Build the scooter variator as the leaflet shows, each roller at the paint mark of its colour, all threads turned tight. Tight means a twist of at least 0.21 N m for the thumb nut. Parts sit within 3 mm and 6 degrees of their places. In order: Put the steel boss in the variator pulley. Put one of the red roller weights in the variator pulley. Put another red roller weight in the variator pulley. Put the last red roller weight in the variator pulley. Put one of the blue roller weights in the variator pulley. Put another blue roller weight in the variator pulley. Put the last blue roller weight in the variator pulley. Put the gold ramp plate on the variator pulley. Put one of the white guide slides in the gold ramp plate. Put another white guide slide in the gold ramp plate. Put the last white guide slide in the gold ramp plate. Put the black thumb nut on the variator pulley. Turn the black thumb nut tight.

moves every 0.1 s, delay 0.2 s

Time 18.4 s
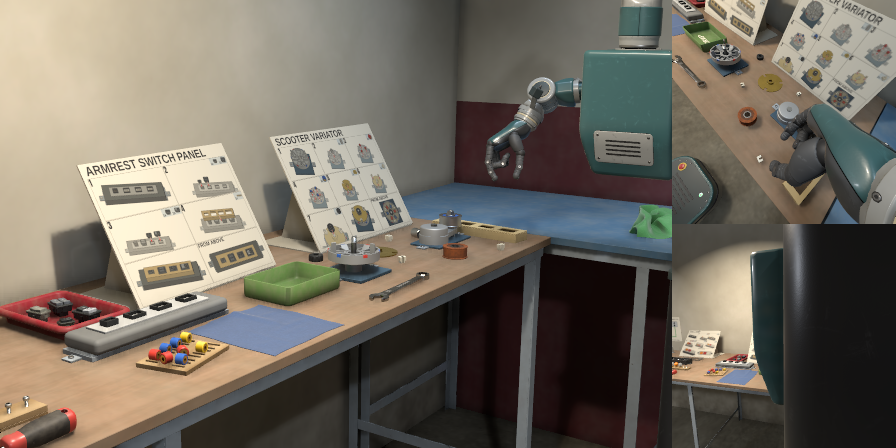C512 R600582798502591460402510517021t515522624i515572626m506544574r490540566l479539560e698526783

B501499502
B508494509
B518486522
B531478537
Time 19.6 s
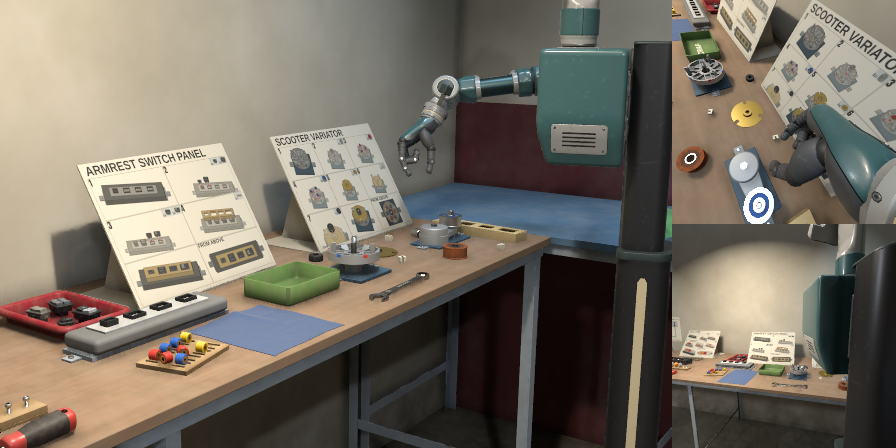C512 R545582817514591462401510488021t515522624i515572626m506544574r490540566l479539560e648526829

R503498498 B510492512
hold
hold
hold
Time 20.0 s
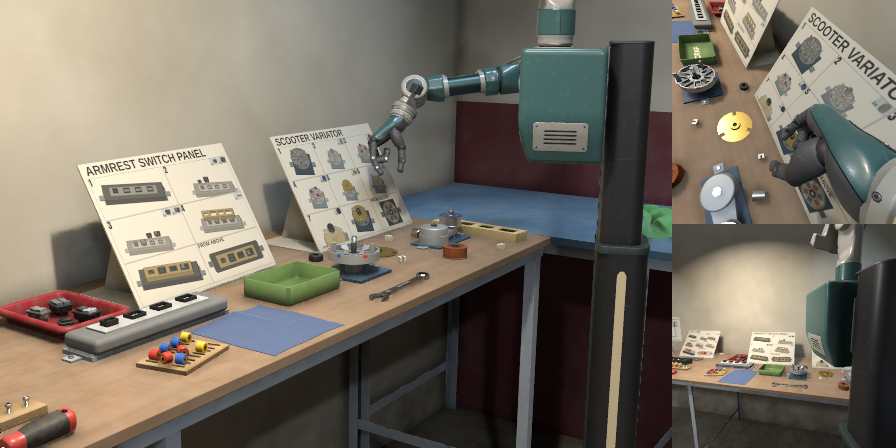C512 R532582819516591463402510482021t515522624i515572626m506544574r490540566l479539560e630526840

hold
hold
hold
hold
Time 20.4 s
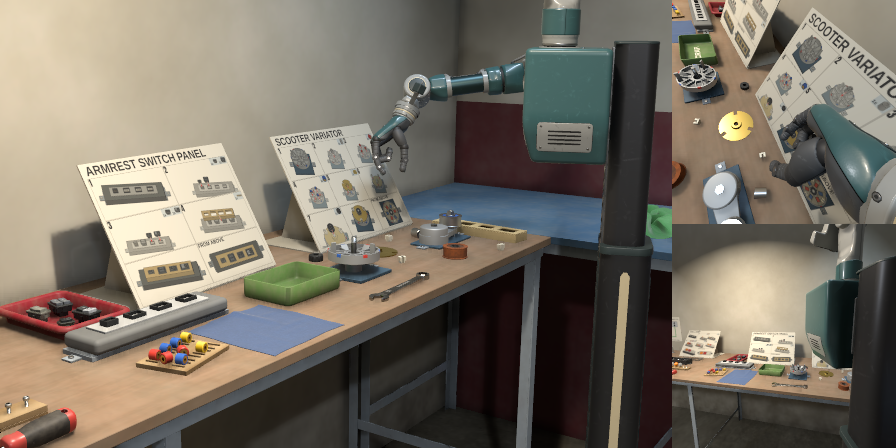C512 R533582819516591463402510482021t515522624i515572626m506544574r490540566l479539560e630526840

hold
hold
hold
R510508500498494499500
R520518501496487498500
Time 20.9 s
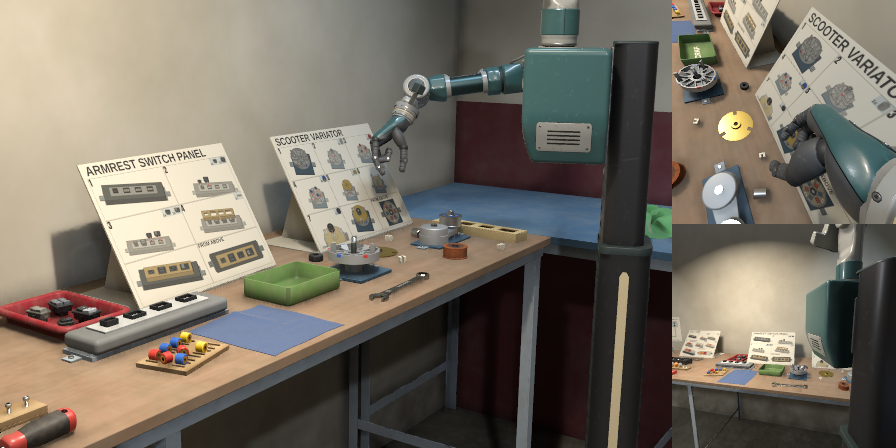C512 R533582819516591463402510482021t515522624i515572626m506544574r490540566l479539560e630526840

R531531502495482497500
R534539502495479497500
R529545502495482498500
R518545501497488498500
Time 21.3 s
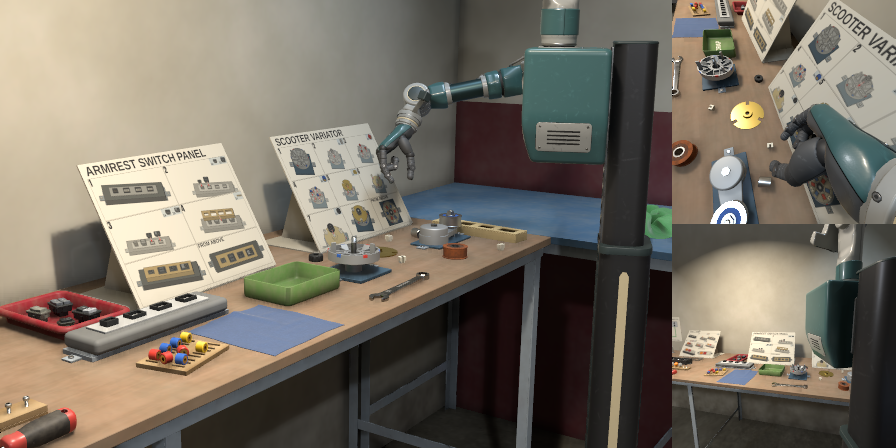C512 R542592820526589462408512463021t515522624i515572626m506544574r490540566l479539560e629527840

R509537499
R504526498
R502514499
hold
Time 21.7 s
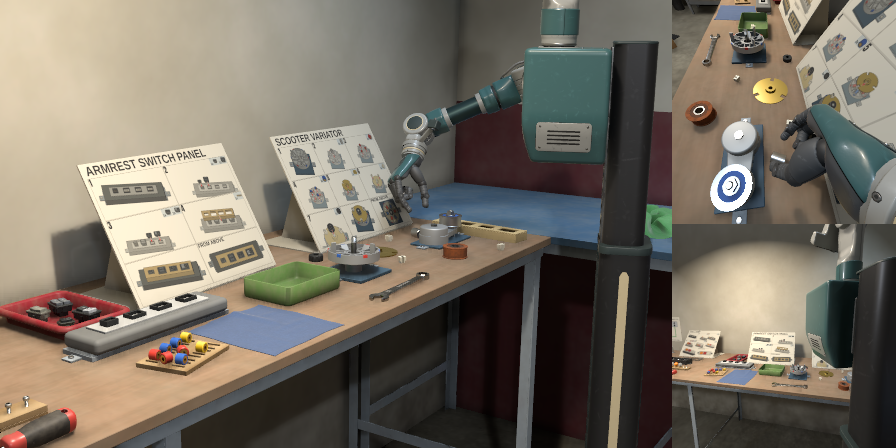C512 R548609821534587464415513449021t515522624i515572626m506544574r490540566l479539560e624530840

hold
hold
R500507499500500501500
R500515500
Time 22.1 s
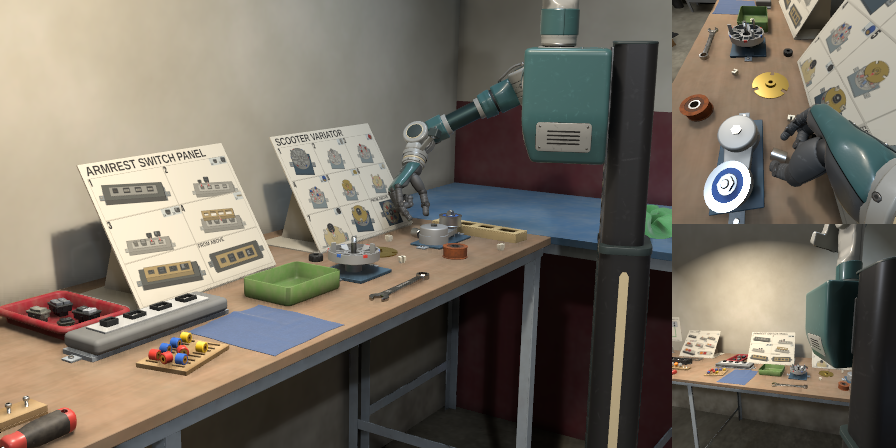C512 R549611821534587464415513450021t515522624i515572626m506544574r490540566l479539560e623531840

R500519500
R500518499
R500516499
R501513499
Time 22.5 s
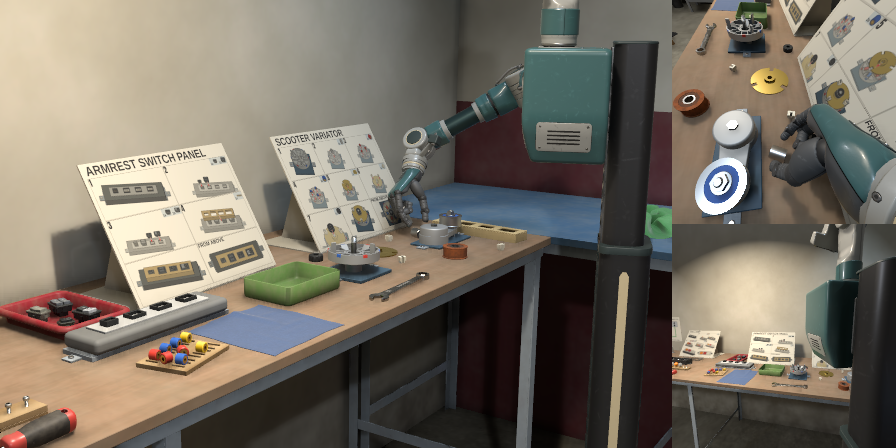C512 R548617822534587464415512450021t515522624i515572626m506544574r490540566l479539560e620533840

R500507499
hold
hold
R501499498
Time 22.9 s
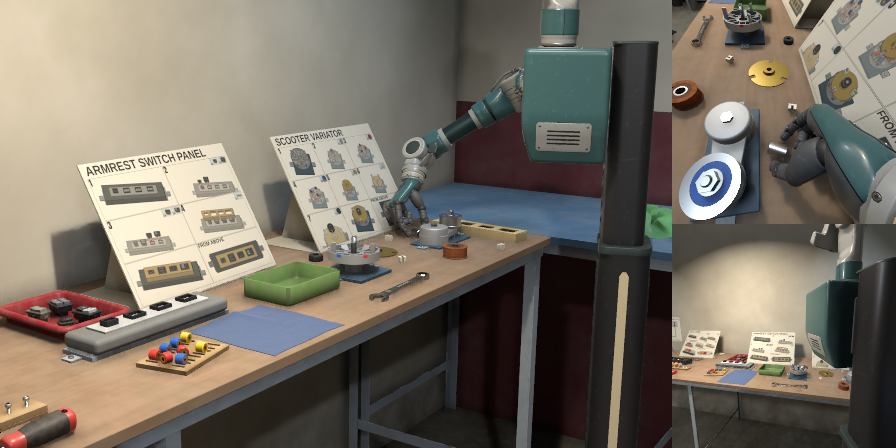C512 R548622822534587464414512450021t515522624i515572626m506544574r490540566l479539560e619534840

Rt500503500i499497500
Rt500509500i500491500
Rt500504500i500495500
Rt501506499i501494499m500500499r500500499l500500499
Rt500501500i500497500m500500501r499500500
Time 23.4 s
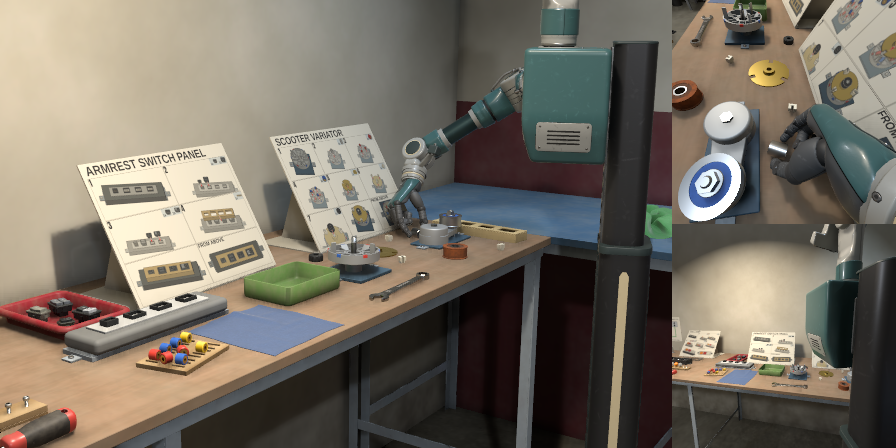C512 R548622822534587464414512450012t515528624i515566626m506544574r490540566l479539560e619534840

Rt500503500i500495500
Rt500499500i500499500m500500501r500500501
Rt500504499i500496498m500500499r500500499
Rt501509498i501492497m500500497r500500497l500500497
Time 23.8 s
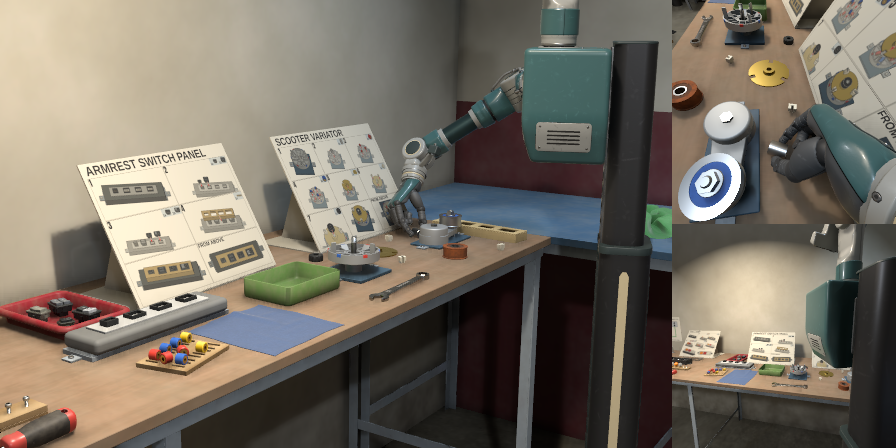C512 R548622822533587464414512450010t515528624i515564626m507544575r490540566l479539559e619534840

Rt501511497i501491497l501500497
R501497499t501511497i501491497m500500497r500500497
R500488499i502490497m500500497r500500497l501501498
R500477498m500500497l501501498
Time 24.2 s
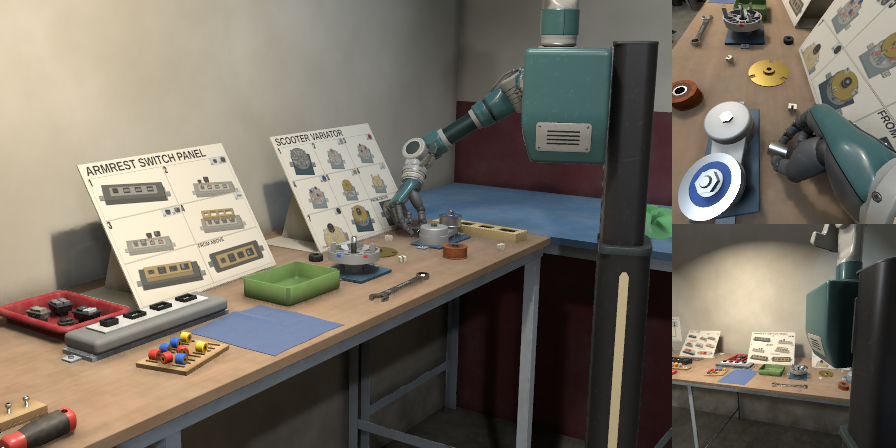C512 R548622822534587464414512450008t515530624i515563625m507544572r490540563l479539556e619534840

R499470496500499501500m500500497r500500497l500500498
R497468491501497502500m500500497r500501497l500500498
R490474480502493505500
R484482467503490508500m500500497r500501498l500501498e495496501
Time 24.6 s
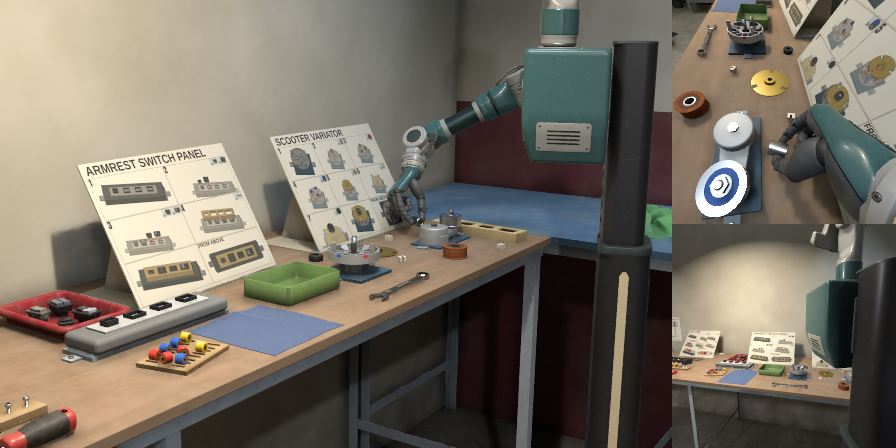C512 R548611820533588465415511448008t515530624i516563625m507544568r490540559l479540554e623531840

R482489457504488510500e489498501
R482493452504487511500m500500497r500501498l500501498e487499501
R486496447505486511500
R489497445506487510500
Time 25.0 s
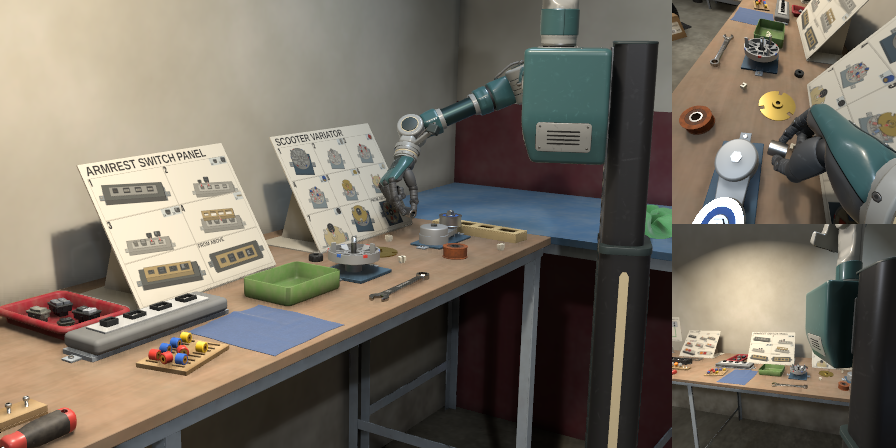C512 R541606807527593473422504437008t515530624i516563625m507544565r490541558l478541552e621530840

R493497443507488510500m500501499r500502499
R495498443507489509500
R496498443507490509500
R495498443507490510500
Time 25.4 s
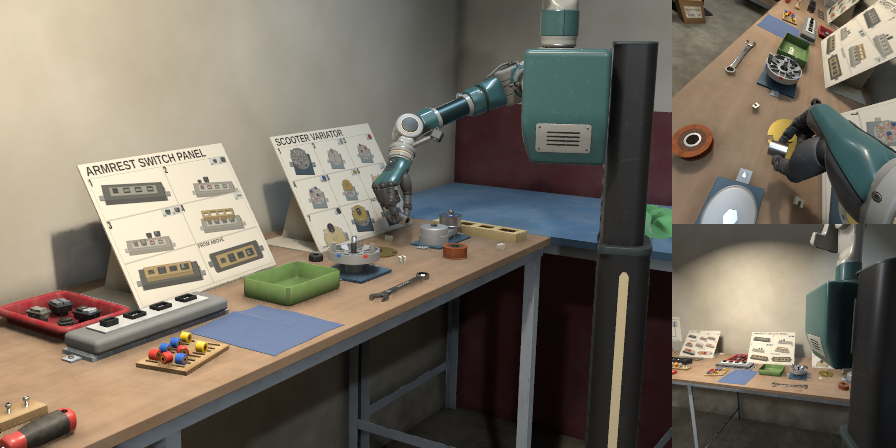C512 R536605782516598488437500423008t515530624i516563625m507545563r490543556l478541551e612531840

R496498444507489510500
R496498444506489510500e461502492
R496498444506490510500
R495498443506490511500
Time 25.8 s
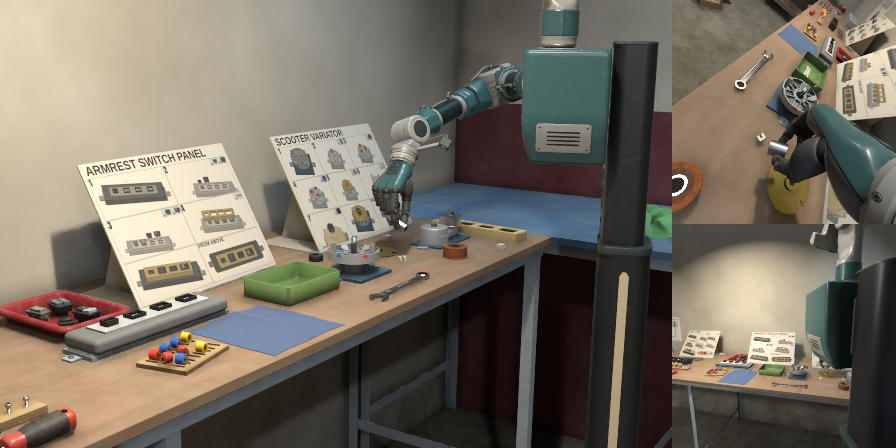C512 R534605759503600499449500414008t515530624i516563625m507545563r490543556l478541551e597533838

R496499444505489511500
R495499444505489512500
R492501445505490512500
R489503445504491512500
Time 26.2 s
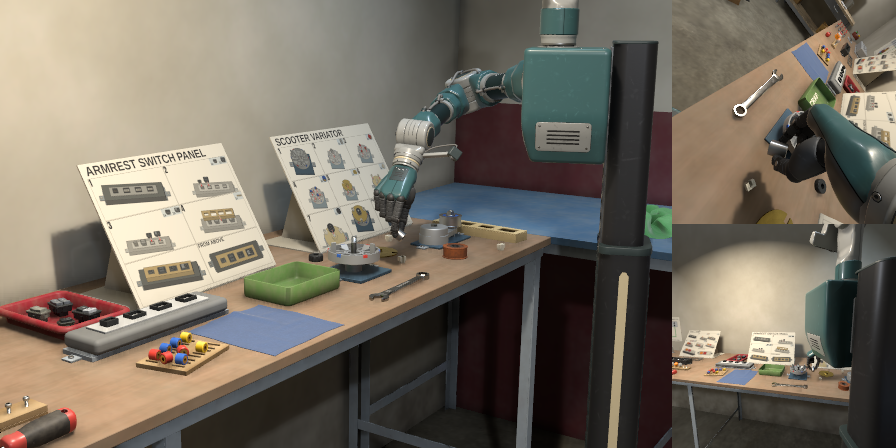C512 R532604736487599505463500407008t515530624i516563625m507545563r490543556l478541551e578538829

R486504447504491512500e458519464
R483506448503491513500e461517460
R480508450503491514500
R478509451503492514500
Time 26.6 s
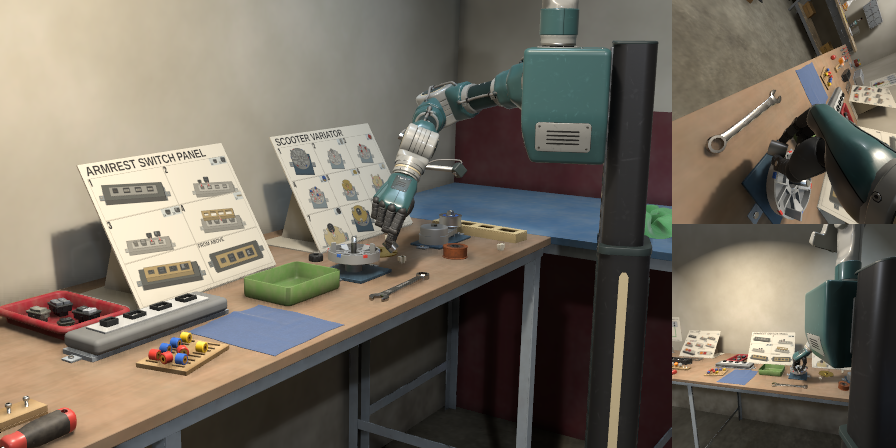C512 R525606713470595508475500403008t515530624i516563625m507545563r490543556l478541551e559546813

R476510453503493513500
R474511453502493513500
R474512455502492515500
R476514458501493516500e489517462
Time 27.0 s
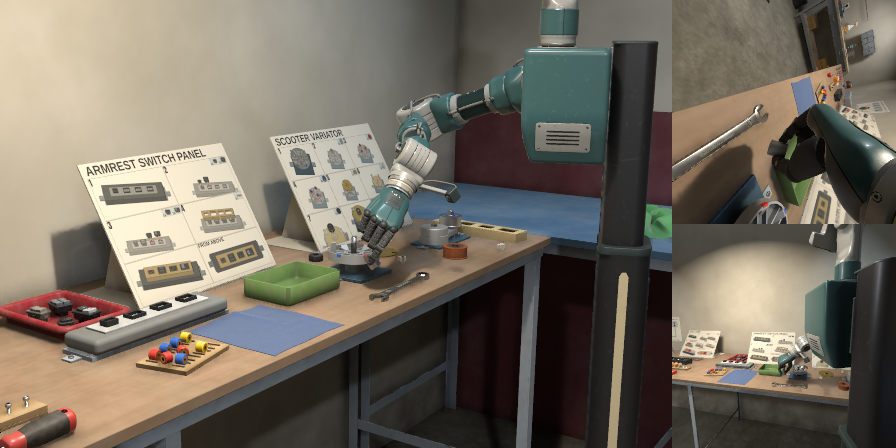C512 R515610693452587507486500401008t515530624i516563625m507545563r490543556l478541551e549554794

R483517468501495517500e497522471
R490520479501496518500e507529481
R497518491501498516500
R501514498501499512500
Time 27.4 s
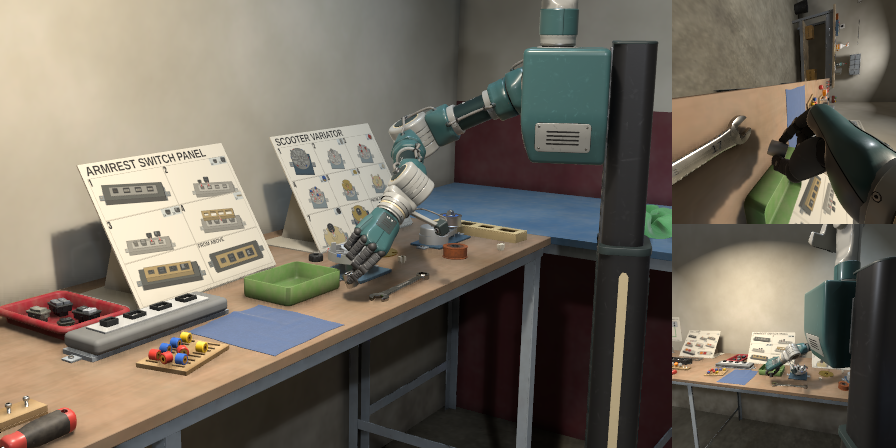C512 R507616679433574504493500400008t515530624i516563625m507545563r490543556l478541551e547563781

R502509501
hold
R500500500500500501500
hold
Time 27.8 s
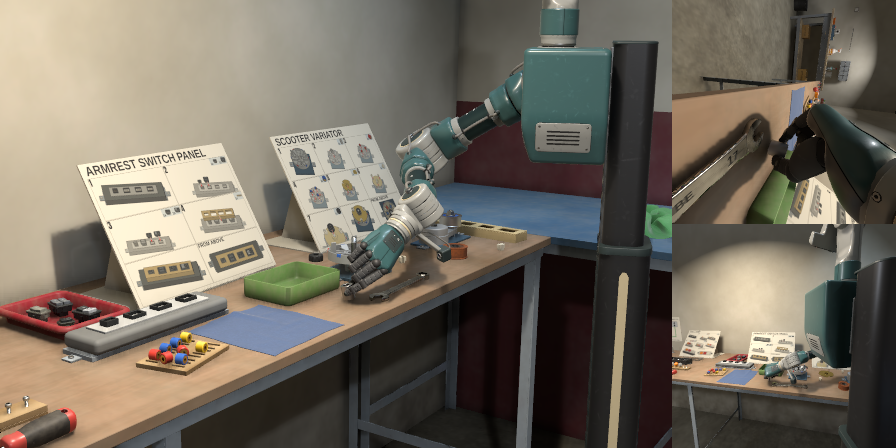C512 R507619678425566504494500400008t515530624i516563625m507545563r490543556l478541551e550569781

hold
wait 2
R500501500
hold
hold
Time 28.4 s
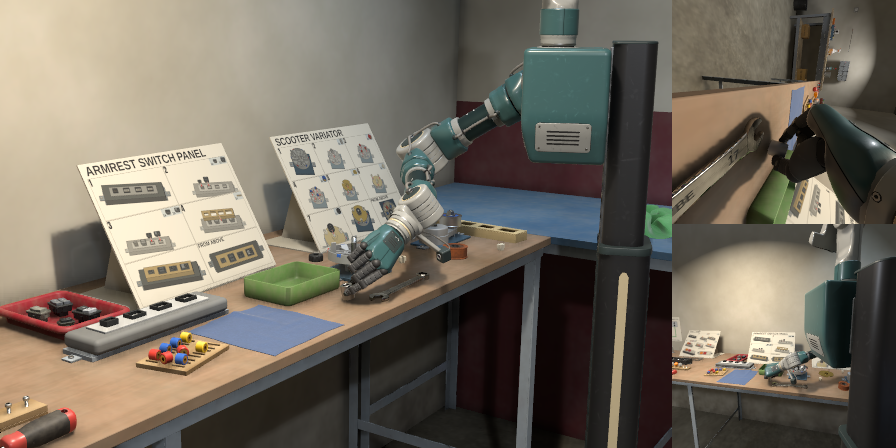C512 R506619678425566504494500400008t515530624i516563625m507545563r490543556l478541551e550569781

R501500500
hold
hold
R501501499
R501503499501500501500
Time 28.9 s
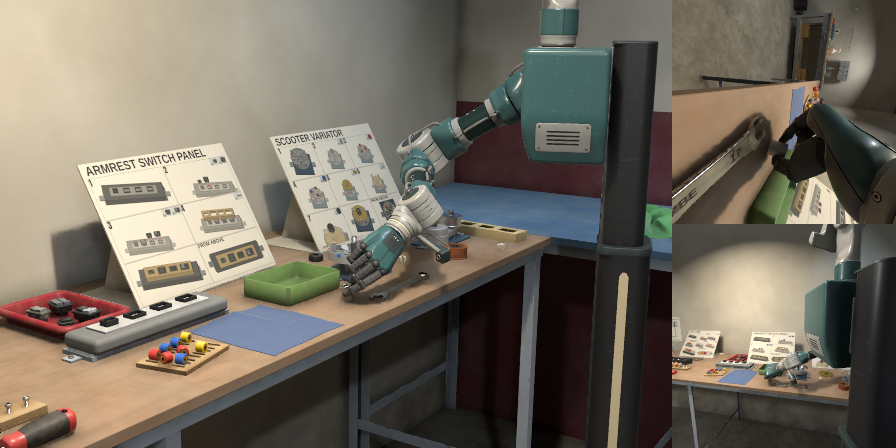C512 R506620679425566504494500400008t515530624i516563625m507545563r490543556l478541551e551569781

R501504499501500502500
R501505499500500503500
R501499499500500500500
hold
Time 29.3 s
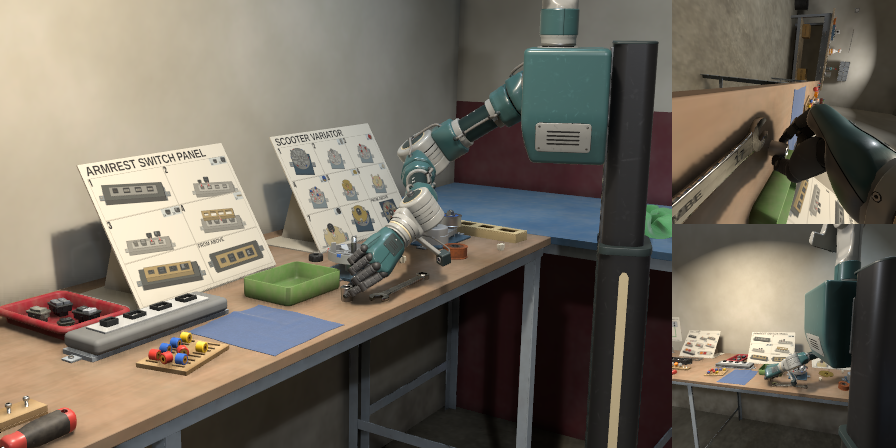C512 R506621679423564505494500400008t515530624i516563625m507545563r490543556l478541551e552571781

R500498499t503510498
hold
hold
hold
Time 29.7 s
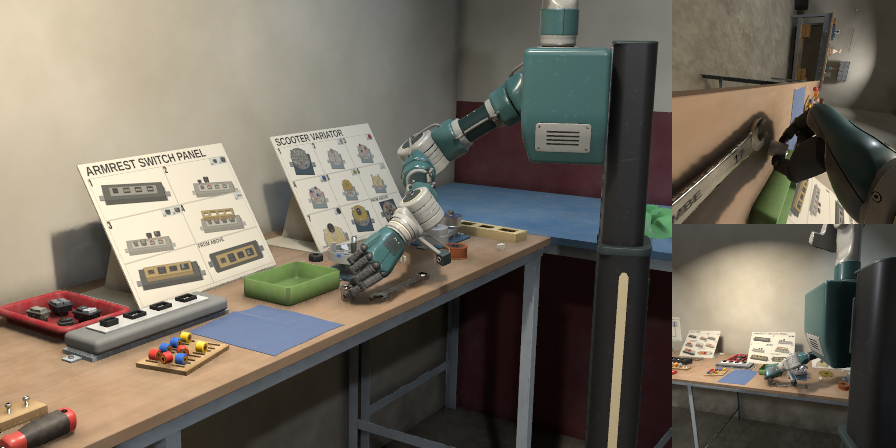C512 R506620679424565505494500400008t516530624i516563625m507545563r490543556l478541551e551570781

Rt500505499i500495499
Rt499500500i500499500
Rt500499500i500501500
Rt500498500i500501500
